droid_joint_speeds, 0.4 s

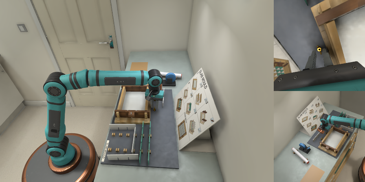R joints 6 15 82 0 83 -70, 807 -81 52, 0 0 -100, -89 45 0, 22. Camera 593 -861 845, 10 77 -63, 98 -19 -7

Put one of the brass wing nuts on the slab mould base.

[0.00, 0.01, 0.09, 0.00, -0.10, 0.00, 0.80]
